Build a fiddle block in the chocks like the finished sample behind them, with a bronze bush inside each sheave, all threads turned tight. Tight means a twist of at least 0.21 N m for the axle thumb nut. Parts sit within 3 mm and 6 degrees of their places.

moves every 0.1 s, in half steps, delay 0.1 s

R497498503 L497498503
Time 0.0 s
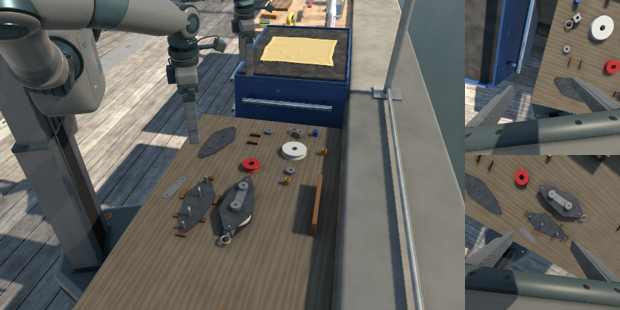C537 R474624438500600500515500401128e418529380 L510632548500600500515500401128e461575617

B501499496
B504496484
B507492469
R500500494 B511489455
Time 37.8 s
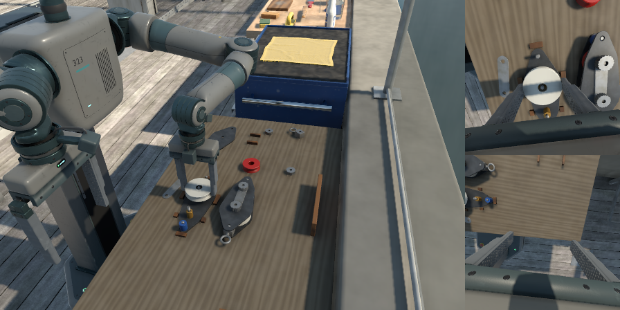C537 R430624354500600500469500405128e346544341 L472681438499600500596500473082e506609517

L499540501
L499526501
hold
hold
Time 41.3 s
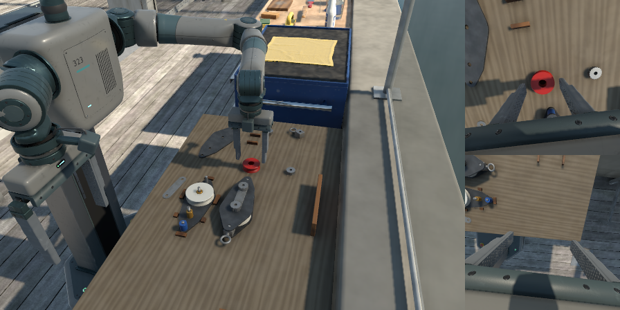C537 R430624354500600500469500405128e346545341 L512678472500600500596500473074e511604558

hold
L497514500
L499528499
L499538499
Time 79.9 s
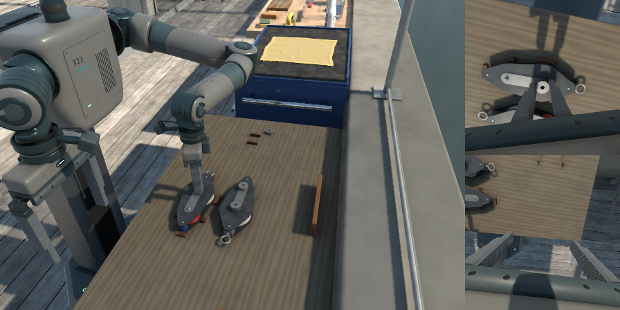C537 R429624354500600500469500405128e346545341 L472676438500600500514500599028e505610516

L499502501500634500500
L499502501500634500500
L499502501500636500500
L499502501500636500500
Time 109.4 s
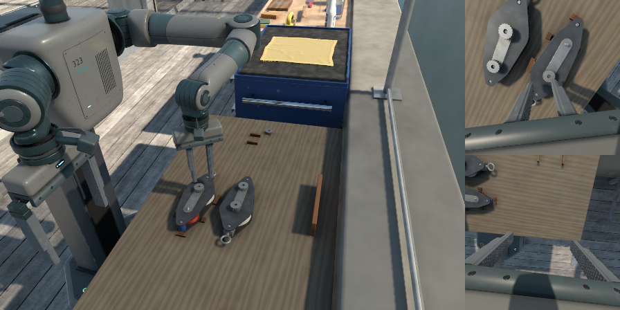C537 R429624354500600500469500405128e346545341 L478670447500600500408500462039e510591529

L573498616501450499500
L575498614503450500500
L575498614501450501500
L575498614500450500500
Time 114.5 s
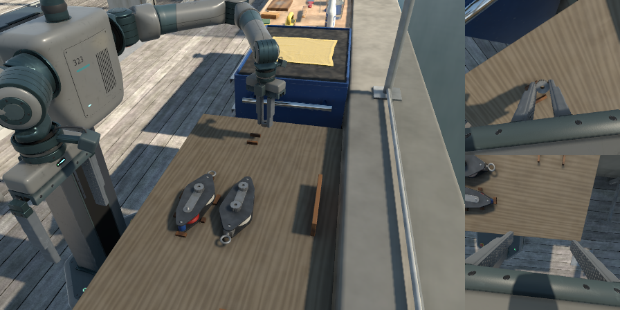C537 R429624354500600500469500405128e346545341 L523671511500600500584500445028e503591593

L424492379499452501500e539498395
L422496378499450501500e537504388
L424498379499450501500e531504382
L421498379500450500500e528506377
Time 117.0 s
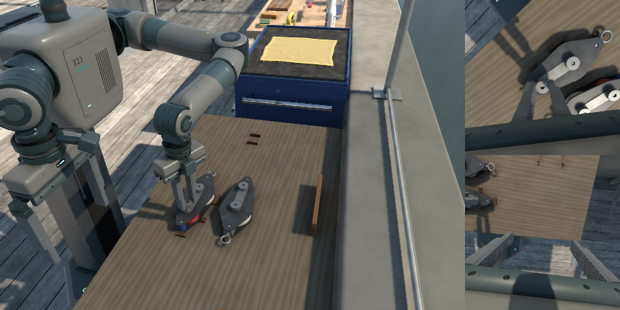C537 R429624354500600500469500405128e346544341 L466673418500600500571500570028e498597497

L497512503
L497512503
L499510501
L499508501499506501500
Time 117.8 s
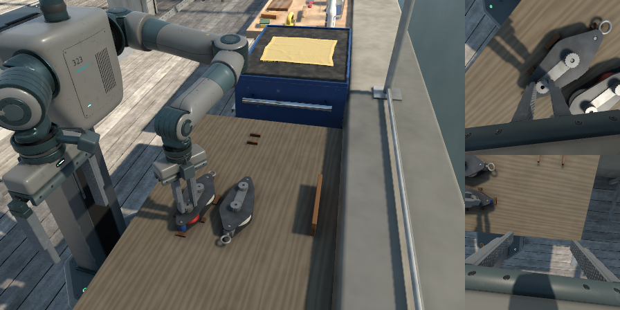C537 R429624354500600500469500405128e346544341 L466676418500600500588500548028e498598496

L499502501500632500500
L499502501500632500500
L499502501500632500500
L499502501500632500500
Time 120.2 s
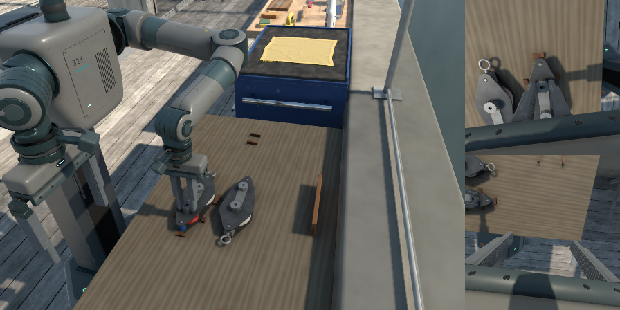C537 R429624354500600500469500405128e346544341 L466676418500600500404500527028e498595496

L499502501500476500510
L499502501500432500500
L499500501500390500500
L499498501500366500500
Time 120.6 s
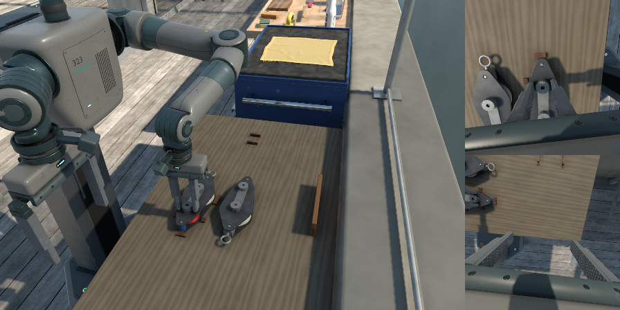C537 R430624354500600500469500405128e346544341 L466677418500600500400500506038e498595496

L499496504500360500500
L499498504500358500500
L499498504500356500500
L499498501500356500500
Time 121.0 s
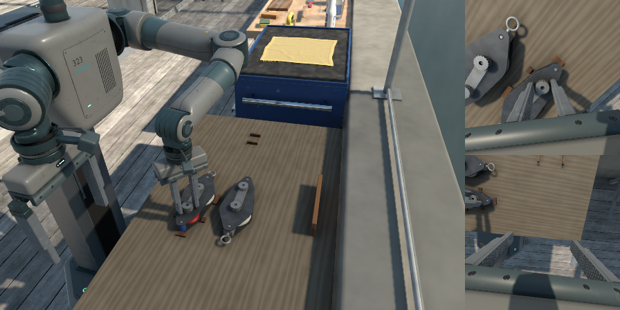C537 R429624354500600500469500405128e346544341 L466677418500600500427500432038e498596496

L499496501500356500500
L499496501500356500500e497500494
L499496501500356500500
L499498501500356500500
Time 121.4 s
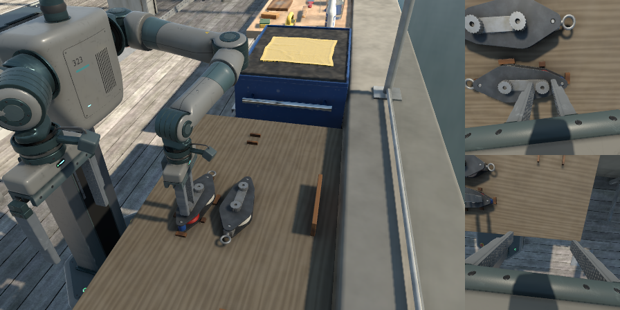C537 R430624354500600500469500405128e346544341 L466676418500600500502500400038e498596496

L499498501500358500500
L499498501500358500500
L500496503500356500500
L499498504500356500500
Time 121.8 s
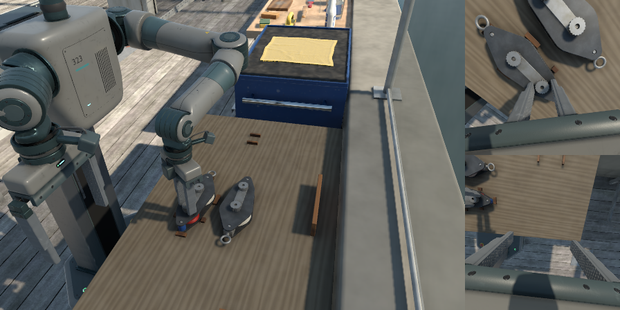C537 R429624354500600500469500405128e346544341 L466676418499600500575501434038e498597496

L499498504500356500500
L497498503500356500500
L499498501500356500500
L499498501501356499500e497504494
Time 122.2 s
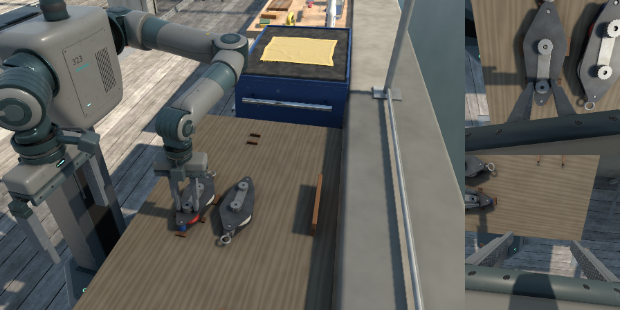C537 R429624354500600500469500405128e346544341 L466676418499600500599501512038e498598497

L500496503501358499500
L499496501500358500500
L497496503500406500462
L497498503500494500500
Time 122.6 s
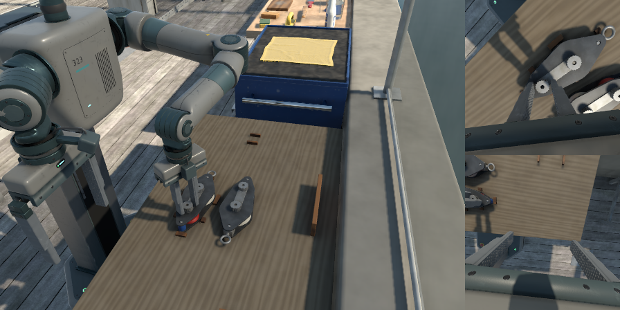C537 R429624354500600500469500405128e346544341 L466676418500600500559500580038e498599497

L500498503500576500500
L499498501500624500500
L499498501499640499500
L499498501499642499500
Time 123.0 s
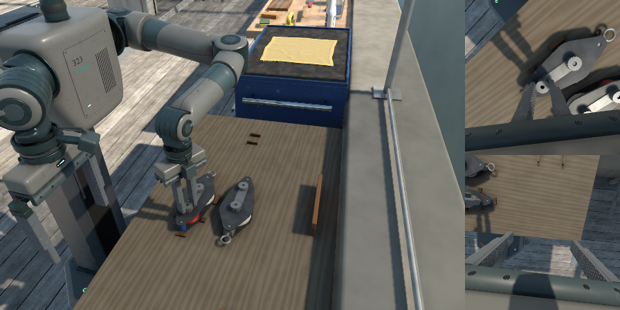C537 R429624354500600500469500405128e346544341 L466676418500600500585500553028e498598496

L499498501499644501500
L499498501500644500500
L499498501500644500500
L499498501499644501500
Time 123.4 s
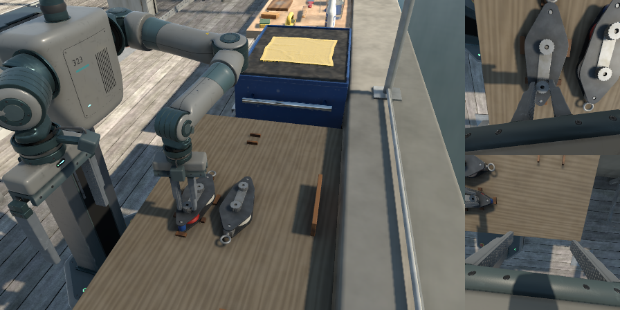C537 R429624354500600500469500405128e346544341 L466676418500600500596500473028e498597496

L499498501499644501500
L500498503499644501500
L500498503500644500500
L500498503500642500500
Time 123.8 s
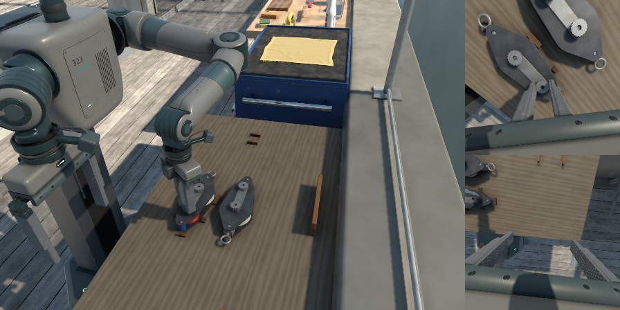C537 R429624354500600500469500405128e346544341 L466676418500600500544500410028e498596496

L499498501500642500500
L499498501500644500500
L499498501500644500500
L499498501500644500500
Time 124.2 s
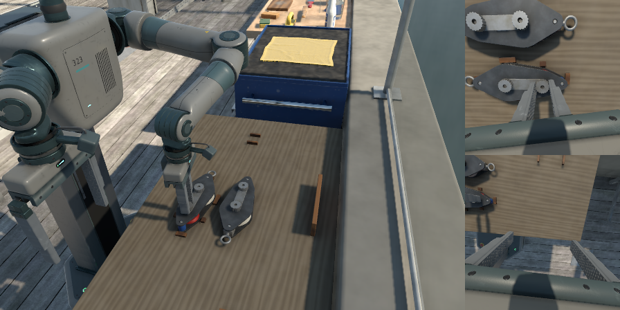C537 R429624354500600500469500405128e346544341 L466676418500600500464500407028e498596496

L499498501500644500500
L499498501499644501500
L499498501499644501500
L499498501499644501500
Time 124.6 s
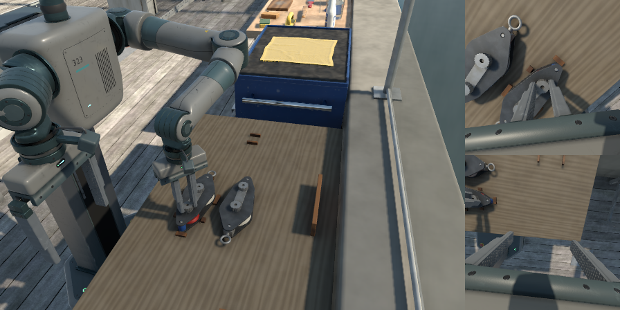C537 R429624354500600500469500405128e346544341 L466676418500600500407500464028e498595496

L499498501497618500500
L499498501497574500500
hold
L499498501500510500500
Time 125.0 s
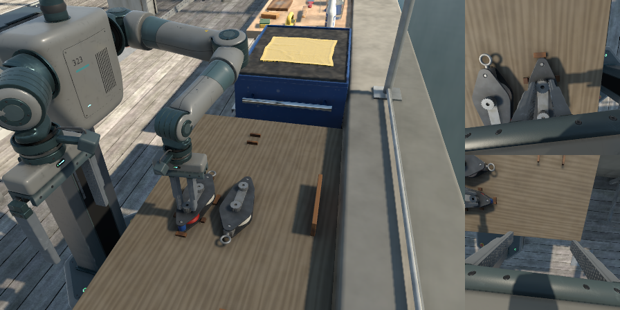C537 R430624354500600500469500405128e346544341 L466676418500600500403500525028e498595496

hold
hold
L499498501500454500510
L499498501500408500500
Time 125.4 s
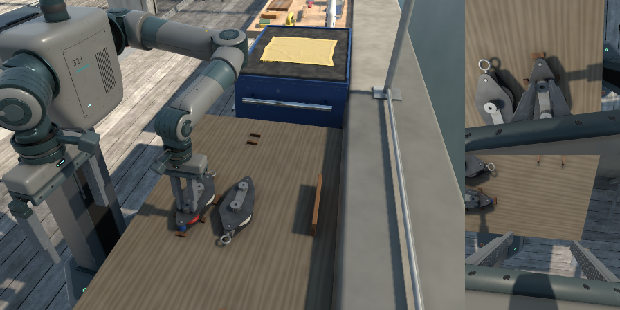C537 R429624354500600500469500405128e346544341 L466676418500600500403500526028e498595496

L499498501500372500500
L497498503500360500500
L497498503500358500500
L499498504500356500500e500498500
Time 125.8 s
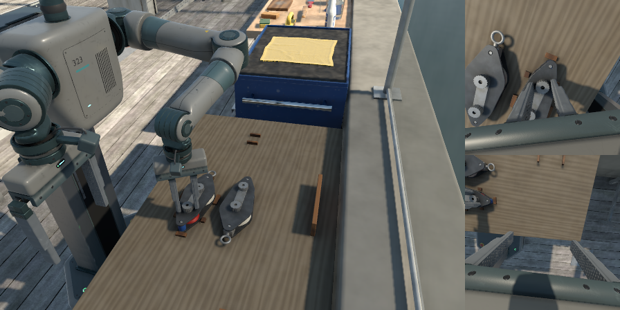C537 R429624354500600500469500405128e346544341 L466676418500600500410500457038e498595496

L500498503500356500500
L500498503500356500500
L499498501500356500500
L499498501500356500500
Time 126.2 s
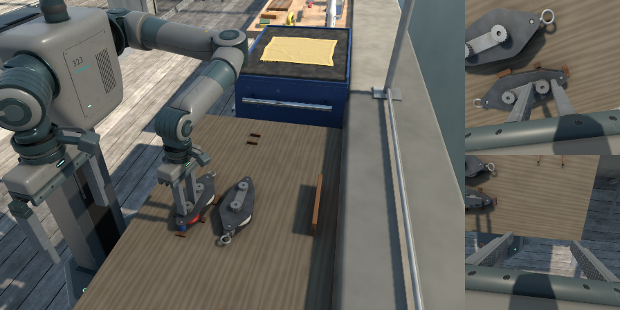C537 R430624354500600500469500405128e346545341 L466676418500600500471500404038e498595496

L499498501500356500500
L497498503500358500500
L497498503500358500500
L497498503500358500500
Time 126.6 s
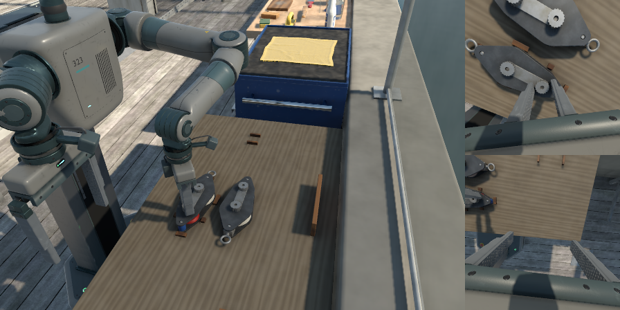C537 R430624354500600500469500405128e346545341 L466676418500600500551501414038e498596496

L499498501500356500500
L499498501500356500500
L500498503499356499500
L500498503499356499500
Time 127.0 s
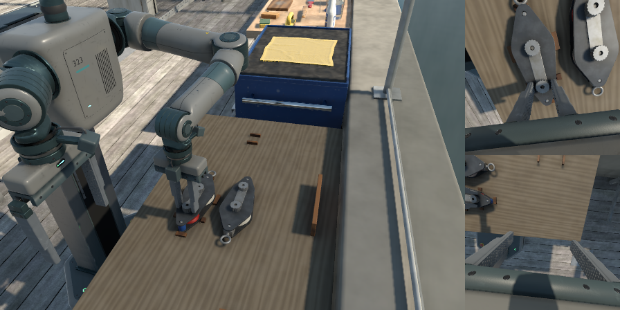C537 R429624354500600500469500405128e346545341 L466676418499600500598501480038e498597496

L500498503500356500500
L499498501500356500500
L497498503500356500500
L497498503500372500462
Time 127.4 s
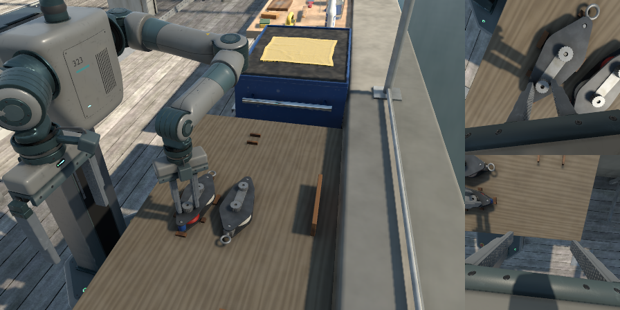C537 R430624354500600500469500405128e346545341 L466676418500600500580500559038e498598497

L497498503500450500500
L500498503500538500500
L499498501500606500500
L499498501500634500500
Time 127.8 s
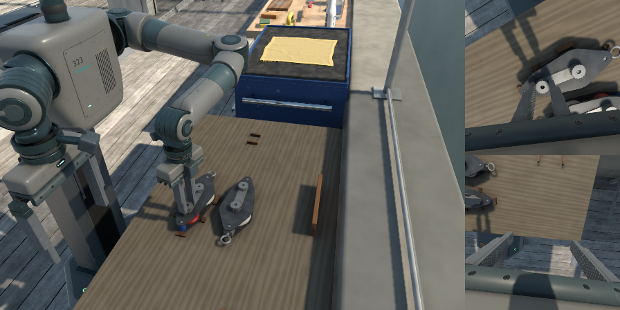C537 R430624354500600500469500405128e346545341 L466676418500600500566500575028e498598497

L499498501500642500500
L499498501500642500500
L499498501500644500500
L499498501500644500500
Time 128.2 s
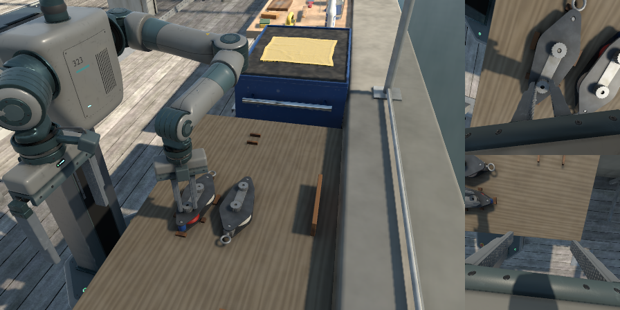C537 R430624354500600500469500405128e346545341 L466676418500600500600500504028e498597496

L499498501500644500500
L499498501500644500500
L499498501499644501500
L499498501499644501500
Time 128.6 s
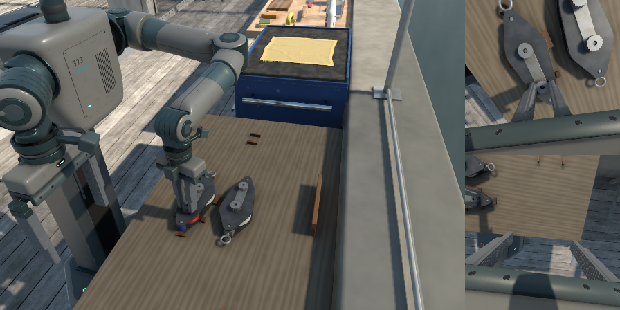C537 R429624354500600500469500405128e346545341 L466676418500600500570500428028e498597496

L499498501499644501500
L499498501499644499500
L499498501499642499500
L499498501500642500500
